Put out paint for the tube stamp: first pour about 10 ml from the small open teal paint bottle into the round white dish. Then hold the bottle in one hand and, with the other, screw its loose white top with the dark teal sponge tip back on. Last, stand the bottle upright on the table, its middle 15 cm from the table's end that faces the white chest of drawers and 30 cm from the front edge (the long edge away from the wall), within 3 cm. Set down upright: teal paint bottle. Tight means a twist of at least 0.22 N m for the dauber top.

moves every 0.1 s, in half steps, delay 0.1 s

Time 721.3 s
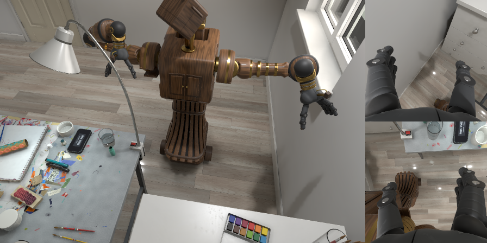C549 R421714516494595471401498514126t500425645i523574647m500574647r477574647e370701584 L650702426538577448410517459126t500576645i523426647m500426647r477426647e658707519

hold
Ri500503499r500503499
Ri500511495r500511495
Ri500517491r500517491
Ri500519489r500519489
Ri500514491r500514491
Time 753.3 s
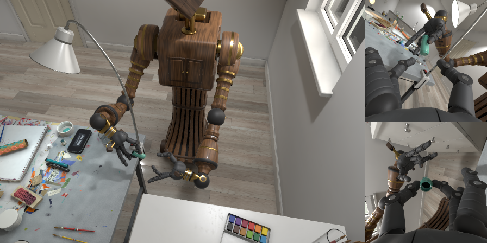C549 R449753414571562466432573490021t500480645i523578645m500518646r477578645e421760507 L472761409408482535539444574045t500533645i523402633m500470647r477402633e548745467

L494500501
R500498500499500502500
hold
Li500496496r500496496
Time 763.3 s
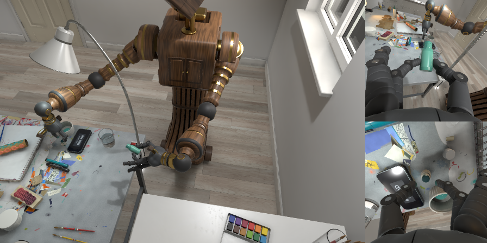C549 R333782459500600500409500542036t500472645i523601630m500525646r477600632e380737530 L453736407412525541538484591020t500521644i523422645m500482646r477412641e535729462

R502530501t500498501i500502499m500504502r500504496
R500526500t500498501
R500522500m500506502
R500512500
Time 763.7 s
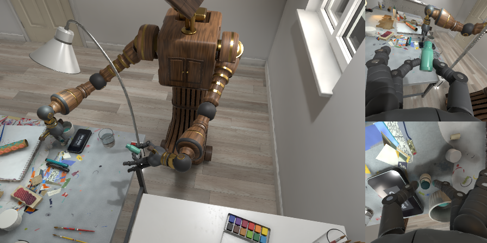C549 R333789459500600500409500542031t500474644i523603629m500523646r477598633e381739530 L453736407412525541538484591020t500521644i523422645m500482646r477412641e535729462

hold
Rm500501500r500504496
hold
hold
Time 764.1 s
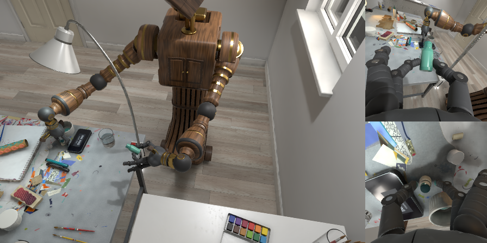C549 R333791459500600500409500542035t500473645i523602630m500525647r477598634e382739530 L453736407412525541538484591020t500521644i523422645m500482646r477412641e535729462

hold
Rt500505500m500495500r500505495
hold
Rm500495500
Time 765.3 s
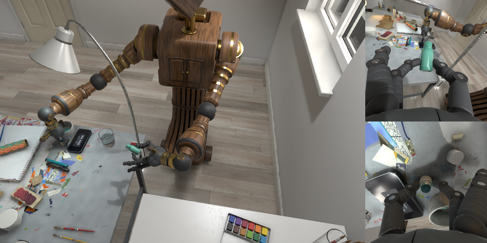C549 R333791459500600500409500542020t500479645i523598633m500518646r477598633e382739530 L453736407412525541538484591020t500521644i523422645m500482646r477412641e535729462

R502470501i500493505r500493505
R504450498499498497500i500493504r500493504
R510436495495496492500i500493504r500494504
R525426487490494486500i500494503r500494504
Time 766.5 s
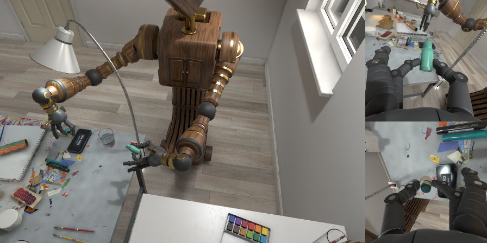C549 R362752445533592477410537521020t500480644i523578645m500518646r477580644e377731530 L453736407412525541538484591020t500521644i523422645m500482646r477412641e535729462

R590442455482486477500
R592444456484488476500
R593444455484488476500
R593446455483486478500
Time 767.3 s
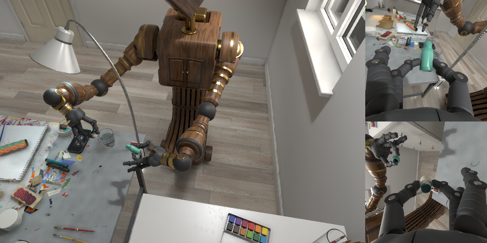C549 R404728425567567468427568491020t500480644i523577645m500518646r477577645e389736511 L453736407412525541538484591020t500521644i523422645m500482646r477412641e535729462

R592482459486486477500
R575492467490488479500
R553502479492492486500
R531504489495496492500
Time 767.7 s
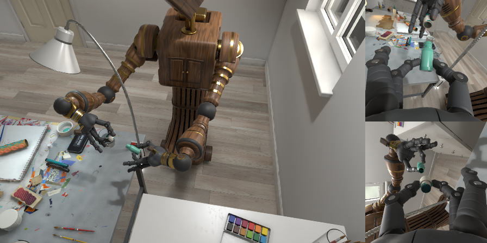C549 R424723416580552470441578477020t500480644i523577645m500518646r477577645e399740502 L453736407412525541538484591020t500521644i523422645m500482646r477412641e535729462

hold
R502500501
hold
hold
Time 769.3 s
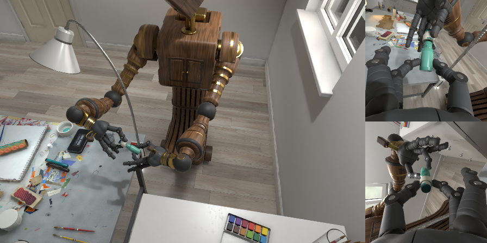C549 R436729413583546469446580474020t500480644i523577645m500518646r477577645e407747502 L453736407412525541538484591020t500521644i523422645m500482646r477412641e535729462

R508504498
R508504498
R511504498
R511502498
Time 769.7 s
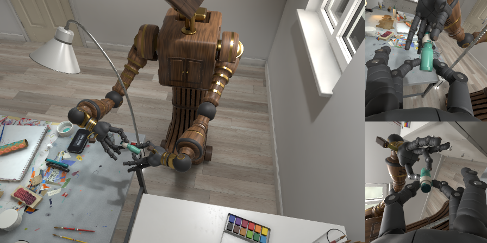C549 R438730412583545469447581474020t500480644i523577645m500518646r477577645e408747502 L453736407412525541538484591020t500521644i523422645m500482646r477412641e535729462

R508502498
hold
hold
hold
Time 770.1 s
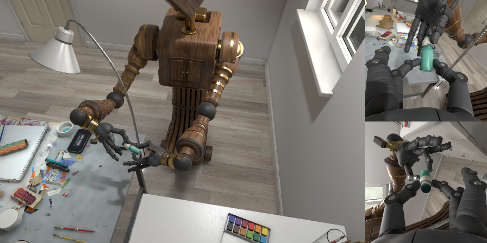C549 R440730412583545469447581474020t500480644i523577645m500518646r477577645e409748501 L453736406412525541538484591020t500520644i523422645m500482646r477412641e535729462

hold
R500500500525512490500
R500500500553528479500
R502500501571538474500
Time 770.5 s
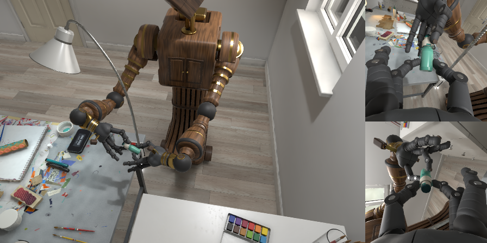C549 R440730412584545469448584482020t500480644i523577645m500518646r477577645e409748501 L453736407412525541538484591020t500520644i523422645m500482646r477412641e535729462

R502500501580542470500
R502500501582542467500
R500500500582544467500
R500500500584544468500
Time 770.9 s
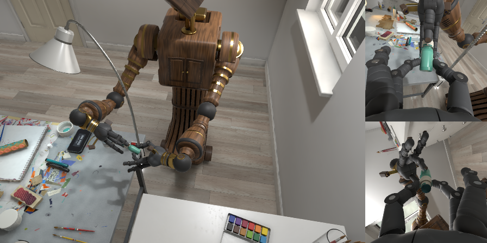C549 R440730412584545470471584546020t500480644i523577645m500518646r477577645e410748501 L453736407412525541538484591020t500520644i523422645m500482646r477412641e535729462

R502500501584544468500
R502500501584542468500
R502500501584542468500
R502498501584544468500
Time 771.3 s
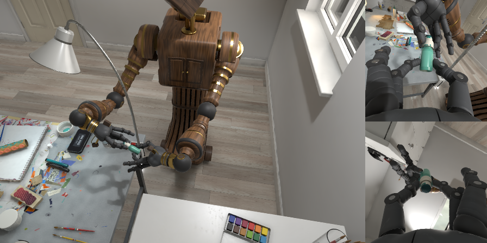C549 R440731412585544471510540591020t500480644i523577645m500518646r477577645e410748501 L453736407412525541538484591020t500520644i523422645m500482646r477412641e535729462

R502500501584544468500
R501500503584544468500
R502498501584544468500
R502498501584544468500
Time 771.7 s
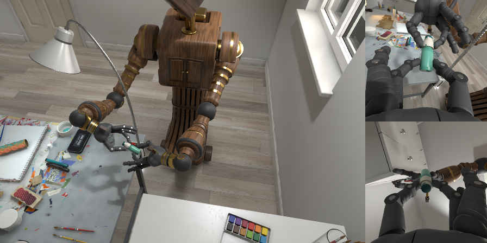C549 R440731412585543471543474586020t500480644i523577645m500518646r477577645e409748501 L453736407412525542538484591020t500520644i523422645m500482646r477412641e535729462

R502498501584544468500
R502500501584544468500
R502498501582542467500
R502498501582544467500
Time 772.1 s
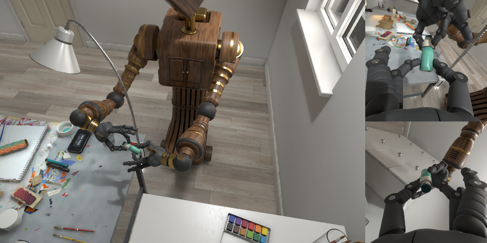C549 R440731412585543469552422534020t500480644i523577645m500518646r477577645e409748502 L453736407412525542539484591020t500520644i523422645m500482646r477412641e535729462

R502500501584544468500
R502498501582542467500
R502498501575538472500
R500500500560532476500
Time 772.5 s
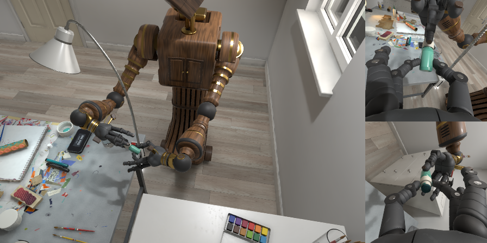C549 R440730412585542468531411465020t500480644i523577645m500518646r477577645e409749502 L453736407412525542539484591020t500520644i523422645m500482646r477412641e535729462

R500498500534518488500
hold
R502498501501500498500
R502500501
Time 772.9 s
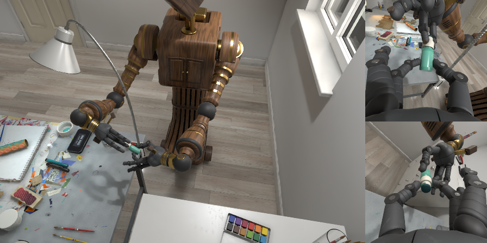C549 R440730412584543468515423438020t500480644i523577645m500518646r477577645e409749502 L453736407412525542539484591020t500520644i523422645m500482646r477412641e535729462

hold
Rt500515494m500477490
Rt500504499m500493498
Rt500499500m500501500
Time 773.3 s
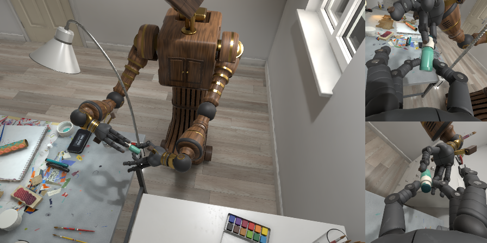C549 R440730412585542468515423438020t500480644i523577645m500518646r477577645e409749502 L453736407412525542539484591020t500520644i523422645m500482646r477412641e535729462

Rt500497500m500502500
Rt500496500m500502500
Rt500495500i500502499m500504500r500502499
Rt500494500i500512494m500507499r500513493
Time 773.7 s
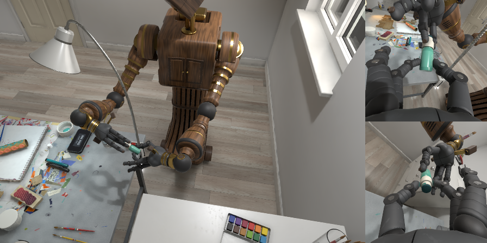C549 R440730412585542468515423438026t500477644i523577645m500521647r477577645e409749502 L453736407412525542538484591020t500520644i523422645m500482646r477412641e535729462

Rt500496500i500517491m500505499r500515492
Rm500503500r500519489
Ri500513491r500513491
R500498500492496505500i500510492r500510493
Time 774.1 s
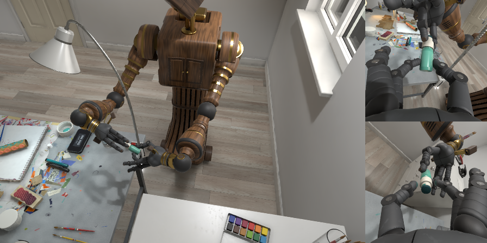C549 R440730412585542468515423438036t500472645i523592638m500526646r477592637e409749502 L453736407412525541538484591020t500520644i523422645m500482646r477412641e535729462

R500498500463480517500
R500498500435464528500i500505496r500504497
R501498503423458532500
R501500503420456532500
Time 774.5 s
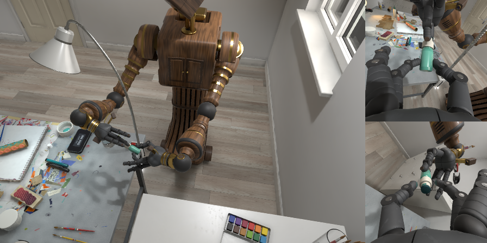C549 R440730412585543469531412463037t500472645i523601630m500527647r477602630e410748501 L453736407412525541538484591020t500520644i523422645m500482646r477412641e535729462

R500500500419456534500
R500498500419456534500
R502498501420456532500
R502500501420456532500
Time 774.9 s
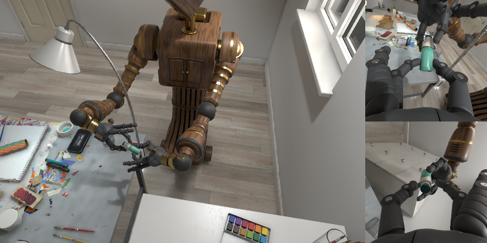C549 R440730412584545470553421531037t500472645i523603629m500527647r477602629e410748501 L453736407412525541538484591020t500520644i523422645m500482646r477412641e535729462

R501500503420458532500
R501500503420458532500
R499500502420456532500
R500498500419456534500
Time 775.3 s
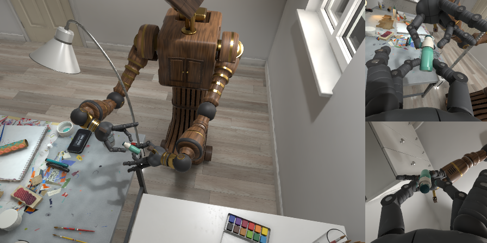C549 R441731412583546469547470583037t500472645i523603629m500527647r477602629e410748501 L453736407412525541538484591020t500520644i523422645m500482646r477412641e535729462

R500498500419456534500
R502500501420456532500
R499500502421456531500
R499500502420456532500
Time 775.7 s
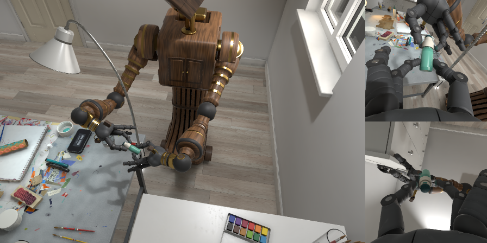C549 R441731412582547468516534593037t500472645i523603629m500527647r477602629e410748501 L453736407412525541538484591020t500520644i523422645m500482646r477412641e535729462

R500498500420456532500
R500498500420456532500
R500498500420456532500
R500500500420456532500
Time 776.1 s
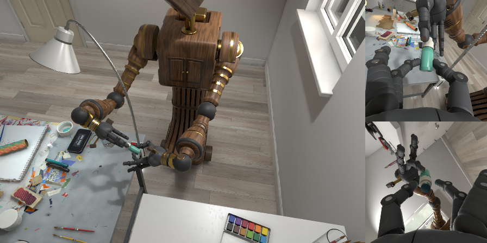C549 R440731412582547467476580555037t500472645i523603629m500527647r477602629e410749502 L453736407412525541538484591020t500520644i523422645m500482646r477412641e535729462

R500500500420456532500
R500500500420456532500
R500498500420454532500
R500498500420454532500
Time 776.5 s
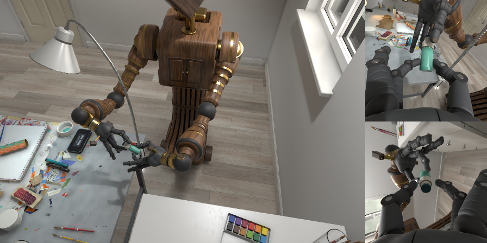C549 R440731412582546466448584488037t500472645i523603629m500527647r477602629e410749502 L453736407412525541538484591020t500520644i523422645m500482646r477412641e535729462

R500498500421456531500
R500500500422456533500
R500500500422456533500
R500498500420456532500
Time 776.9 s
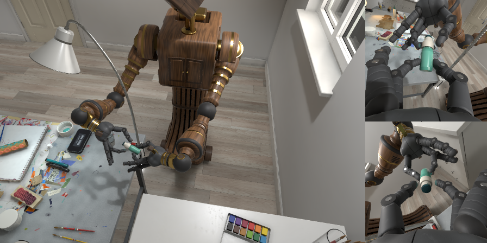C549 R440731412583546467446545429037t500472645i523603629m500527647r477602629e410749502 L453736407412525541538484591020t500520644i523422645m500482646r477412641e535729462

R500498500420456532500
R502498501429460530500
R502498501458476518500
hold
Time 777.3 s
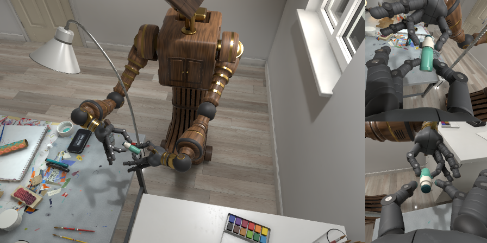C549 R440731412583545467471485406037t500472645i523603629m500527647r477602629e410749502 L453736407412525541538484591020t500520644i523422645m500482646r477412641e535729462

R500498500499498502500
hold
R500500500500500500500
Rt500504501m500495500
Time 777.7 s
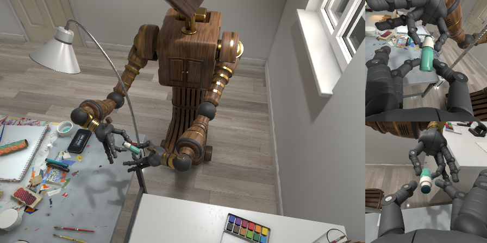C549 R440730411583546468475478406037t500472645i523603629m500527647r477602629e410748501 L453736407412525541538484591020t500520644i523422645m500482646r477412641e535729462

R499500502
R499500502t500504500m500495500
Rt500505500m500495500
R500500500t500506500m500495500
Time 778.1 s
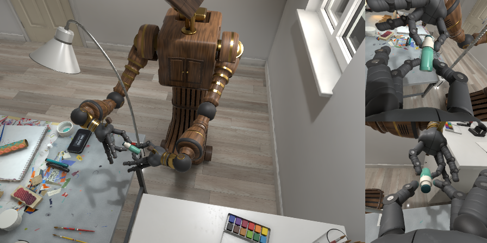C549 R440731412583546467475478406029t500475645i523603629m500522647r477602629e410749502 L453736407412525541538484591020t500520644i523422645m500482646r477412641e535729462

Rm500495500
Rt500504499m500493498
Rt500511495i500497502m500481492r500497502
Rt500519492i500494505m500471486r500494505
